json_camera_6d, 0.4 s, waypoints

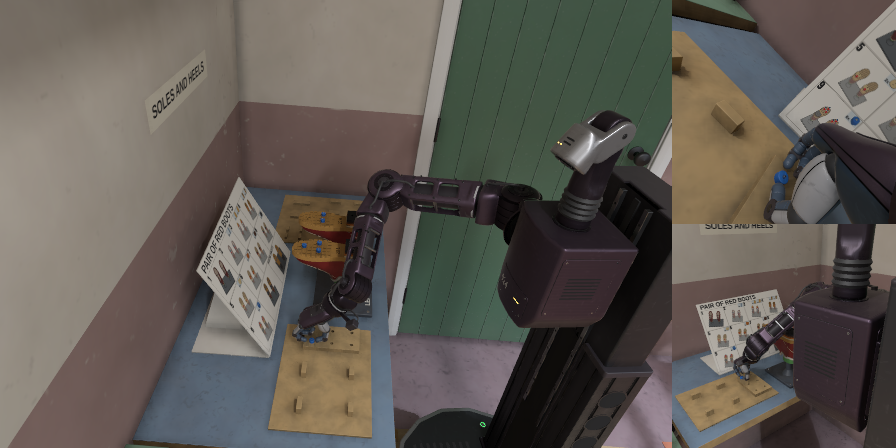R -63 296 1164, -7 82 56, -100 -4 -6, 10, tips 15 23 91, 14 55 91, 6 37 62, -8 34 56, -18 33 50. Base. Camera 1676, 6 -83 -56
{"arm": {"position": [-0.063, 0.296, 1.164], "rotation": [0.032, 0.564, -0.825, -0.997, -0.037, -0.064], "gripper": 0.010, "thumb": [0.015, 0.023, 0.091], "index": [0.014, 0.055, 0.091], "middle": [0.006, 0.037, 0.062], "ring": [-0.008, 0.034, 0.056], "little": [-0.018, 0.033, 0.050]}, "base": [0.000, 0.000, 0.000]}

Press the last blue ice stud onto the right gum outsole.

{"arm": {"position": [-0.063, 0.297, 1.164], "rotation": [0.032, 0.565, -0.825, -0.997, -0.035, -0.062], "gripper": 0.003, "thumb": [0.015, 0.028, 0.091], "index": [0.015, 0.050, 0.091], "middle": [0.006, 0.037, 0.062], "ring": [-0.008, 0.034, 0.056], "little": [-0.018, 0.033, 0.049]}, "base": [0.000, 0.000, 0.000]}
